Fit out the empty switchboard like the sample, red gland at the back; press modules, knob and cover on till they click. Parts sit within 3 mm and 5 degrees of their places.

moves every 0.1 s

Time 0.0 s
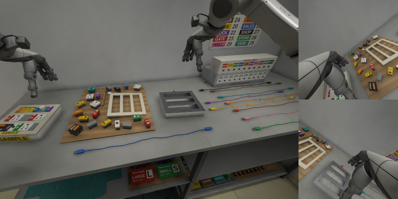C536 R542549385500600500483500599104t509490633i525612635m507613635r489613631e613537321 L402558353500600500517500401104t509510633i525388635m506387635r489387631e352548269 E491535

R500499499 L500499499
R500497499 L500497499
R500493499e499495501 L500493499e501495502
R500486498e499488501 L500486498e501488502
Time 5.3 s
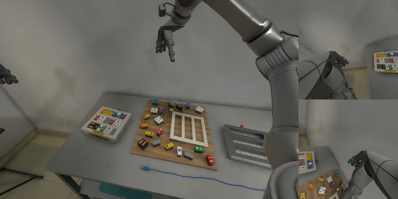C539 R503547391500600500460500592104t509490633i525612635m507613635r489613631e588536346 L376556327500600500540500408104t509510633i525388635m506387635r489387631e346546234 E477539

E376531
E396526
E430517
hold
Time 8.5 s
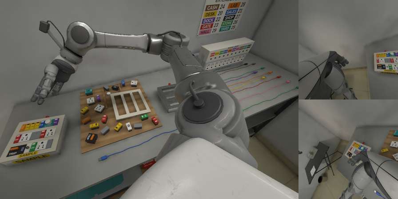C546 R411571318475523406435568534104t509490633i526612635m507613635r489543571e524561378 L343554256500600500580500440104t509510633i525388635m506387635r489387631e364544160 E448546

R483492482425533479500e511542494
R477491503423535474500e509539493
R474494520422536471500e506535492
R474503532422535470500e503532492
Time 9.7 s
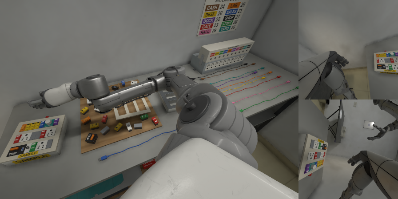C546 R396601345430550550433477430104t509490633i526612635m506613635r489543571e527592370 L343554256500600500580500440104t509510633i525388635m506387635r489387631e364544160 E448546

R528554488453529476500e496514493
R530548484460528477500e496512494
R531543482466526479500e497511495
R530535481472523481500e497509495
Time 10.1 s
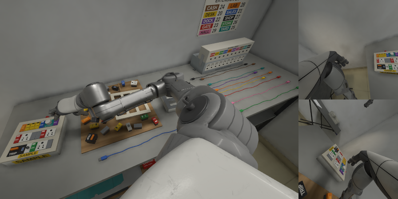C546 R409623338470591527406475478104t509490633i526612635m506613635r489543571e527598367 L343554256500600500580500440104t509510633i525388635m506387635r489387631e364544160 E448546

R528528483477520483500e497507496
R525522485482517485500e497506497
R520517487487514488500e497506497
R515511490491510491500
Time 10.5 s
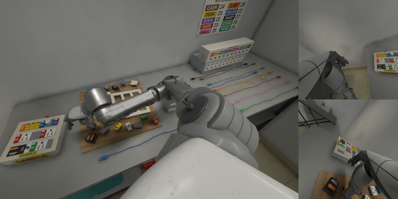C546 R420634331494600505401494508104t509490633i526612635m506613635r489543571e527601366 L343554256500600500580500440104t509510633i525388635m506387635r489387631e364544160 E448546

R510506494494506494500
R506503497
hold
hold
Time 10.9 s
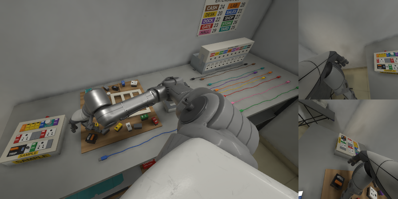C546 R423636329500600500401500513104t509490633i526612635m506613635r489543571e527602365 L343554256500600500580500440104t509510633i525388635m506387635r489387631e364544160 E448546

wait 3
R501498499
hold
hold
R501500500t500502501i500499500 L502499498
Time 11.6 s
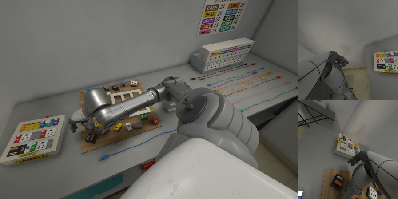C546 R423636329500600500401500513104t509490633i526612635m506613635r489543571e527602365 L343554256500600500580500440104t509510633i525388635m506387635r489387631e364544160 E448546

R502507500t501506501i500496501m500496500 L502502492
R502514499t501509501i500493500m500493500 L501505483
R502515499t502510500i500491500m500490500 L501509473
R501511499i500490500m500490500 L501511465
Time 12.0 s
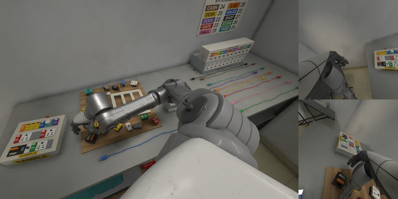C546 R423641329500600500401500513085t510501636i526602635m506604635r489543571e528604364 L343557248500600500580500440104t509510633i525388635m506387635r489387631e366544153 E448546

R501505499i500496500m500495500 L500513459
Rt500502499i500495500m500495500 L500514456
Rm500496500 L501515456
Rt500505500i500499500m500498500 L501515456
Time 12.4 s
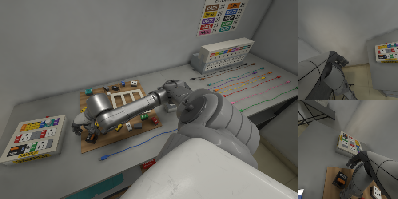C546 R423642329500600500401500513077t511504634i526597635m506598635r489543571e528605364 L343562233500600500580500439104t509510633i525388635m506387635r489387631e378541133 E448546

R501500500t501517500i499494501m500493500r500501498 L500515456
Rt500501500i500499500m500499500r500501500 L501515455
Ri500501500r500500501 L502515457e567414480
L502514457e563418496
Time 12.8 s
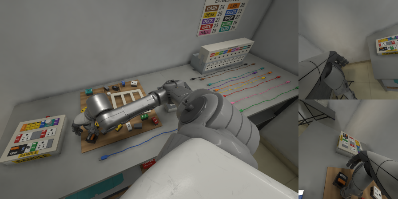C546 R423642330500600500401500513072t511507634i525596636m506595635r489544571e528605364 L343570213500600499579500439104t509510633i525388635m506387635r489387631e401515119 E448546

L501513456
L500514455
L500516455
L500516455
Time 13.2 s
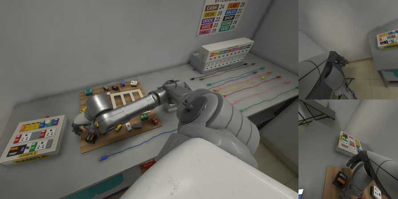C546 R423642329500600500401500513074t511506634i525596636m506596635r489544572e528605364 L343576195500600500580500439104t509510633i525388635m506387635r489387631e420496120 E448546

L501515455
L501514456
L501513461
L501511466
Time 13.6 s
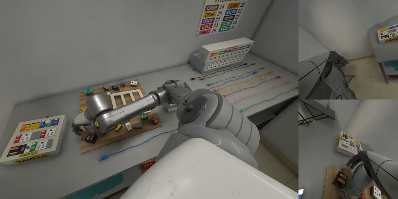C546 R423642330500600500401500513074t511506634i525596636m506596635r489544572e528605364 L342582178500600501580500439104t509510633i525388635m506387635r489387631e428492119 E448546

L501508474
L501505483
L501502492
hold
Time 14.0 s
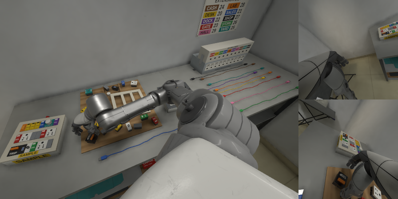C546 R423642330500600500401500513074t511506634i525596636m506596635r489544572e528605364 L342585172500600500580500439104t509510633i525388635m506387635r489387631e430493118 E448546

L502499500
hold
R501501500t500501500m500498500
R501509500500501499500t501504500i500497500m500495500
R500518500t501507500i500493500m500492500
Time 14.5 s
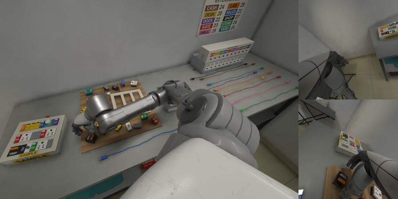C546 R423643330500600500401500514071t511507634i525596636m506594635r489544572e528606363 L342585172500600500580500440104t509510633i525388635m506387635r489387631e430493118 E448546

R500522500501501500500t502510500i500490500m500490500
R501520500501501500500t502510500i500490500m500489500
R501514500t502510500i500490500m500489500
R501509500t501508500i500495500m500495500
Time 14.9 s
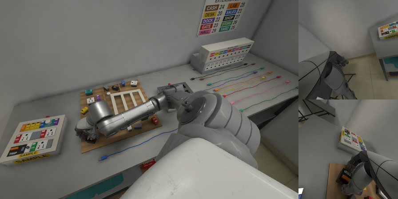C546 R422652330501600501401501515046t513519634i525583636m506580635r489544572e528610360 L342585172500600500580500440104t509510633i525388635m506387635r489387631e430493118 E448546

Rt500502500i500494500m500496500
Ri500498499m500498499
Rt500505499i500496499m500496499r500500498
Rt500510498i500496499m500495498r500500497
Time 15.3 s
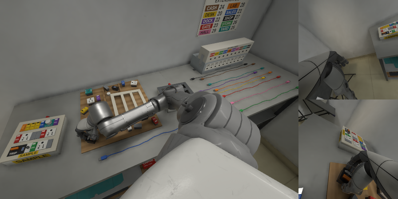C546 R422653330501600501401501515042t514520634i526579635m506578635r489544570e529610360 L342585172500600500580500440104t509510633i525388635m506387635r489387631e430493118 E448546

Rt500510498r500500497
Rt501512498i499494499m500493499r500500497
Rt500511498r500500497
Rt500511498r500500497
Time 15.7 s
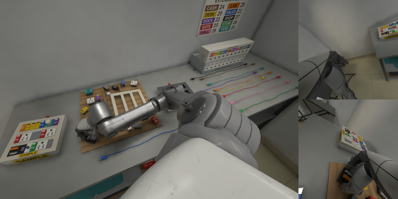C546 R422653330501600501401501515040t514521634i525578635m506578635r489544566e529610360 L342585172500600500580500440104t509510633i525388635m506387635r489387631e430493118 E448546

R502498500t500511498r500500497
R502489500t500511498r500501497
R501479500t500511498r500501497
R501471501500497500500t500511498r500501497
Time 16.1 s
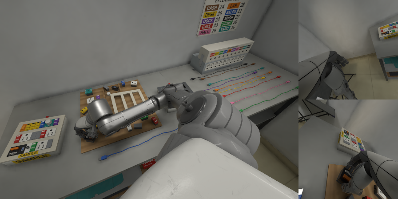C546 R423649330501600501401501515040t514521634i525578635m506578636r489544563e528609361 L342585172500600500580500440104t509510633i525388635m506387635r489387631e430493118 E448546

R503470501500493500500t500511498i500495499r500501498e498476516
R507476503499487500500t500511498
R513484506499483500500t500511498r500502499
R520489511499480500500t500512498
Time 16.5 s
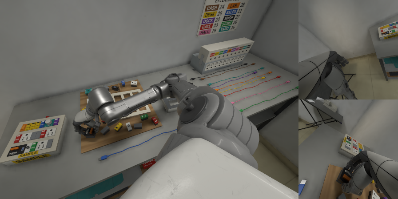C546 R426639331501600501400501496040t514521634i526578635m507578636r489546560e530598368 L342585172500600500580500440104t509510633i525388635m506387635r489387631e430493118 E448546

R526490514500480500500t500512498
R533491517500480500500t500512498
R538492519499479500500t500512499
R543493522499479500500t500512499
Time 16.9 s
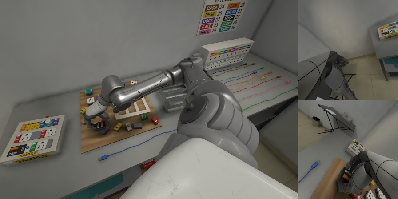C546 R439635338501600501406501467040t514521634i526578635m507578636r489547560e544581373 L342585172500600500580500440104t509510633i525388635m506387635r489387631e430493118 E448546

R546493524499480500500t500512498
R550494526499480499500t501512498
R552495527499480499500t501512498m500493498
R553496528500481500500t500511498
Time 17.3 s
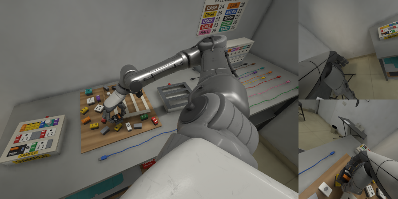C546 R459633349500600501419501442040t514521634i526578635m507578636r489547560e559559373 L342585172500600500580500440104t509510633i525388635m506387635r489387631e430493118 E448546

R553496527500482500500t501511498
R553497527500482499500t501512498
R553498527499482498500t501512498
R553498527499481499500t501512498
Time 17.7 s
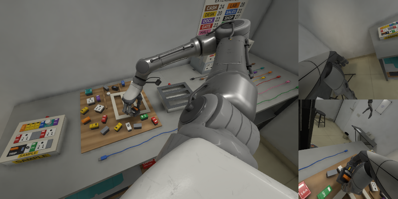C546 R480632360500600501436501424040t514521634i526578635m507578636r489547560e570545368 L342585172500600500580500440104t509510633i525388635m506387635r489387631e429493118 E448546

R553498527499481499500t501512498
R554499527500481499500t501512498
R553500527500481499500t501512498i499496500
R553501527500481499500t501512498
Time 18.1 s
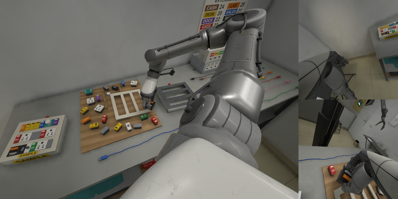C546 R500632371499600501458500409040t514521634i526578636m507578636r489547560e575538364 L342585172500600500580500440104t509510633i525388635m506387635r489387631e429493118 E448546

R552501527500480498500t501512498
R550502525500480498500t501511498
R547502524500480498500t501511498
R543503521500479499500t501512498
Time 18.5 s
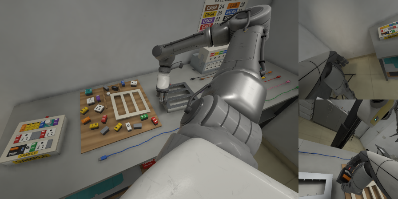C546 R520633381499600500485500401040t514521634i525578636m507578636r489547560e577536363 L342585172500600500580500440104t509510633i525388635m506387635r489387631e429493118 E448546

R539503518500479499500t501512498
R533504515500479498500t501511498
R527505512500480498500t501511498
R519505509500482499500t501511498
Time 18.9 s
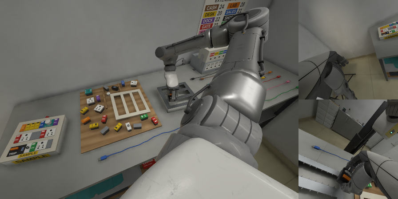C546 R531634387500600500513500401040t514521634i525578636m507578636r489547560e577537363 L342585172500600500580500440104t509510633i525388635m506387635r489387631e429493118 E448546

R513504506501484499500t501511498
R507503502501488499500t501511498
R503502500500492499500t501511498
R501501499500496499500t501511498
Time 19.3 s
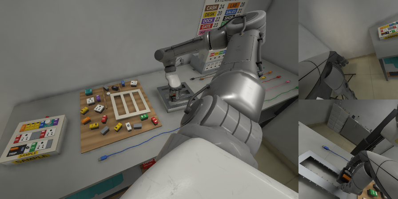C546 R534636388500600500528500404040t514521634i525578636m507578636r489547560e576539364 L342585172500600500580500440104t509510633i525388635m506387635r489387631e429493118 E448546

Rt501511498
Rt501511498
Rt501511498
R501500499501500500500t501514497i500494498m500492497
R500506498504500502500t502522495i499490498m499488496r500499501
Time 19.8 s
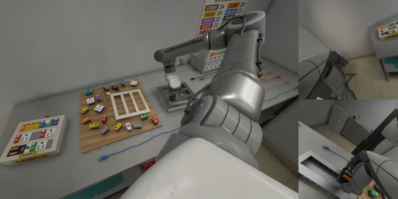C546 R534636388501600501529501404040t514521634i526577635m507577635r489547560e576540364 L342585172500600500580500440104t509510633i525388635m506387635r489387631e429493118 E448546

R500513497507500503500t502525494i499489497m499487495
R500514497508500503500t502528493i499488498m499486495
R501512497506500502500t503529492i499487497m500485495r500500499
R501507498t503529492
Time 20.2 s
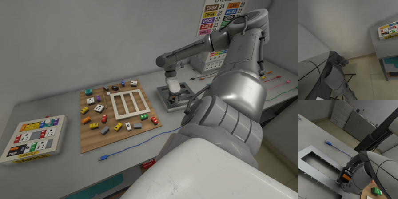C546 R534641388497600510529510405039t514522634i526577635m506577635r489546561e578538363 L342585172500600500580500440104t509510633i525388635m506387635r489387631e429493118 E448546

R501504498501500501500t502528493
R501503498t502525494i498489498m499486496
R501504498500500500500t502523495i499490498m499487496
R501505500497500499500t502520495i499491498m500489496
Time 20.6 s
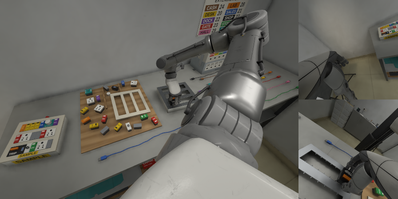C546 R534644388497599510529510405039t514521634i526577635m506577635r489546560e578539363 L342585172500600500580500440104t509510633i525388635m506387635r489387631e429493118 E448546

R500506502493500498500t501518497i499492499m500490497e491516508
R500508502492500498500t501517497i499493499e490520509
R499507503494500498500t501518497
R500506501t501517497
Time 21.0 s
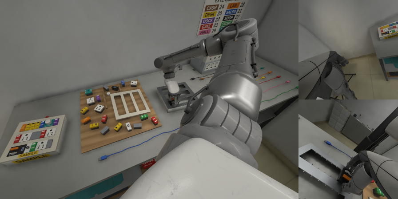C546 R534646389500600500529501404040t514521634i526577636m507577635r489546560e575545366 L342585172500600500580500440104t509510633i525388635m506387635r489387631e429493118 E448546

Rt501518496
Rt501518496
Rt501519496
Rt501515498i499494499m500492498
R501499500t500505499i500498499m500497499
R501498501t500499500i500501500m500501500
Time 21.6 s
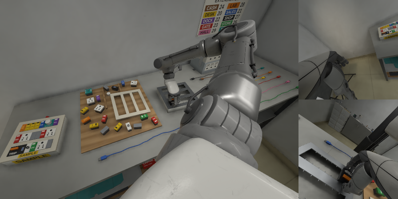C546 R533646388500600500529500404040t514521634i526578636m507577635r489546560e575546366 L342585172500600500580500440104t509510633i525388635m506387635r489387631e429493118 E448546

R501497501
R500494500t500499500i500501500
R500484500500500500500t500499500m500500499
R501475498499500500500t500497500i500502500m500502500
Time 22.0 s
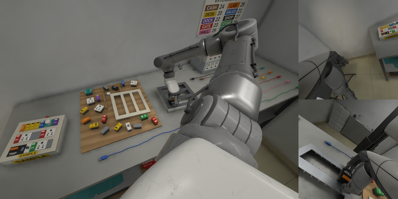C546 R533644389500600500529500404044t513519634i526580636m507579635r489546560e575544365 L342584172500600500580500440104t509510633i525388635m506387635r489387631e429493118 E448546

R505479487498500499500t499494500i500508500m500507500r500499503
R510489476497500499500t499492500i500510500m500510500r500498506
R512498471497500499500t498490500i500511500m500511500r500498508
R511501474497500500500t498490500i500510500m500511500r500499506
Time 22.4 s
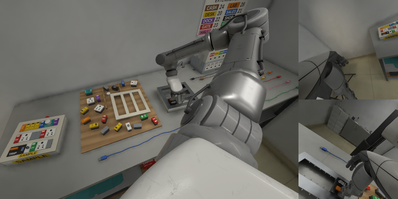C546 R537638381501600497529497404062t512511634i526590636m507589635r489544566e578537363 L342585172500600500580500440104t509510633i525388635m506387635r489387631e429493118 E448546

R508504482498500500500t499494500r500499505
R505507490
R502510496r500500502
R500511499
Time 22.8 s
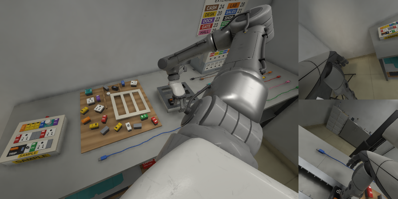C546 R539641376501600496529496404075t511505634i526596636m507597635r489543571e578536362 L342585172500600500580500440104t509510633i525388635m506387635r489387631e429493118 E448546

R500512500
R501512499
R501516498
R500519499
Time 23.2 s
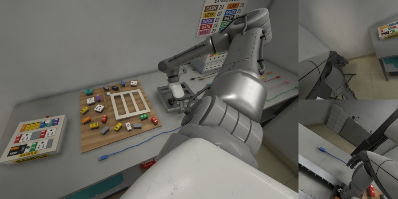C546 R538644377501600498529498404075t511505634i526596636m507597635r489543571e578538364 L342585172500600500580500440104t509510633i525388635m506387635r489387631e429493119 E448546

hold
R501514500
Rt500502501
hold
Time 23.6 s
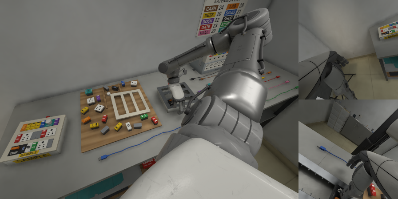C546 R538645378500600501528501404076t511504633i526596636m507597635r489543571e578538364 L342585173500600500580500440104t509510633i525388635m506387635r489387631e429493119 E448546

R501512501
R501503500t500502501
R500493500t500502501
R496485500495504499500t500503501
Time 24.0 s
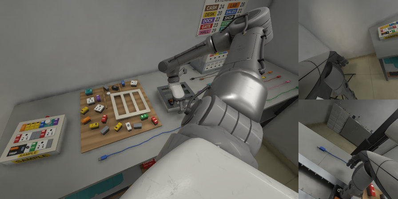C546 R538643376500600498528498404074t511506634i526596636m507597635r489543571e578537362 L342584172500600500580500440104t509510633i525388635m506387635r489387631e429493118 E448546

R490479498497509499500t500501500
R475480494499514500500
R459485491500516500500t500499499
R449491491500515500500
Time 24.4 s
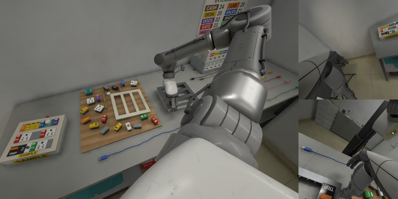C546 R526637375500600497509497400074t511506634i526596636m507597635r489543571e577536363 L342584172500600500580500440104t509510633i525388635m506387635r489387631e429493118 E448546

R446494492500514500500
R445495492500512501500
R445496492500511501500
R445497492500510501500e479521513
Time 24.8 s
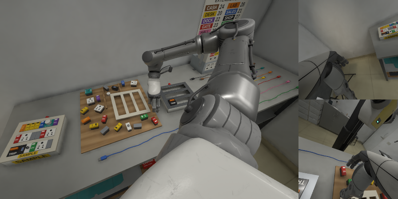C546 R503635371500600497492497400074t511506634i526596636m507597635r489543571e572545367 L342584172500600500580500440104t509510633i525388635m506387635r489387631e429493118 E448546

R445497491501510501500e476523514
R445497491501509501500e476524514
R445499491501509501500e472525512
R445500492500509501500
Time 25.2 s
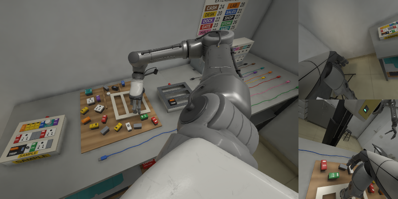C546 R481634368500600498479498402074t511506634i526596636m507597635r489543571e562554372 L342585172500600500580500440104t509510633i525388635m506387635r489387631e429493118 E448546

R446500492500509501500
R446500492501509501500
R445500492501509501500
R445501491501509501500
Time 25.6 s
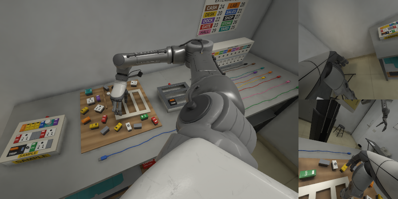C546 R461634365500600498469498405074t511506634i526596636m507597635r489543571e548564376 L342584172500600500580500440104t509510633i525388635m506387635r489387631e430493118 E448546

R445502491501510501500
R446502492501510501500e459515503
R446502493501510501500e458511502
R445503492501511501500e458514499
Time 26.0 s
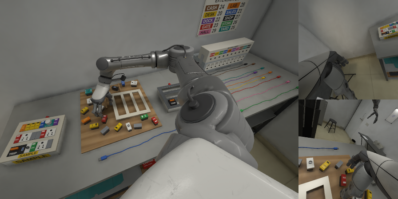C546 R435635361500600498454498411074t511506634i526596636m507597635r489543571e531570377 L342585172500600500580500440104t509510633i525388635m506387635r489387631e430493118 E448546

R445505492502511501500e457515497
R446506492502513501500e458513495
R448508492501514501500e459511494
R457509494501515501500e469512493
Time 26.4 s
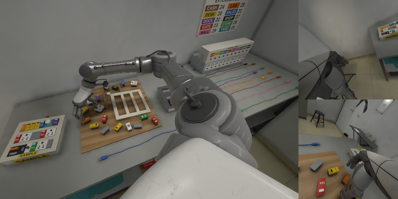C546 R413638358500600499439499421074t511506634i526596636m507597635r489543571e514575375 L343585172500600500580500440104t509510633i525388635m506387635r489387631e430492118 E448546

R468510496501514501500e479510494
R483508498502511501500
R494506499501508501500
R501504500
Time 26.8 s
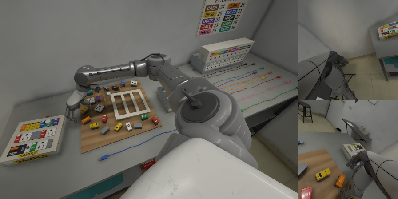C546 R406641357500600500428500430074t511506634i526596636m507597635r489543571e509578374 L343585172500600500580500440104t509510633i525388635m506387635r489387631e430493118 E448546

R502502501
hold
hold
hold
hold
